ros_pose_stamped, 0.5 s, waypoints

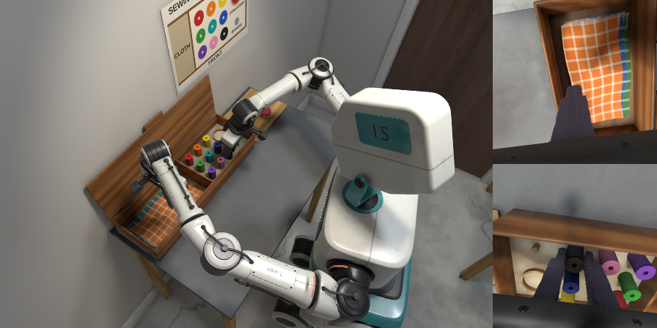R 518 -198 71, 25 -6 -97, 24 97 1, 28. L 591 95 131, 0 0 -100, 97 -24 0, 0. Base. Camera 200 529 1107, 19 -55 -81, -94 -34 1
right_pose: {position: {x: 0.5184, y: -0.1976, z: 0.0712}, orientation: {x: 0.119, y: 0.985, z: -0.013, w: 0.128}}
right_gripper: {position: 0.0283}
left_pose: {position: {x: 0.5910, y: 0.0947, z: 0.1314}, orientation: {x: -0.786, y: -0.618, z: 0.001, w: 0.000}}
left_gripper: {position: 0.0000}
base: {forward: 0.0000, left: 0.0000, turn_left: 0.000}

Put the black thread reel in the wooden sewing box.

right_pose: {position: {x: 0.5184, y: -0.1976, z: 0.0687}, orientation: {x: 0.121, y: 0.984, z: -0.017, w: 0.130}}
right_gripper: {position: 0.0433}
left_pose: {position: {x: 0.5905, y: 0.0947, z: 0.1312}, orientation: {x: -0.786, y: -0.618, z: 0.001, w: 0.000}}
base: {forward: 0.0000, left: 0.0000, turn_left: 0.001}
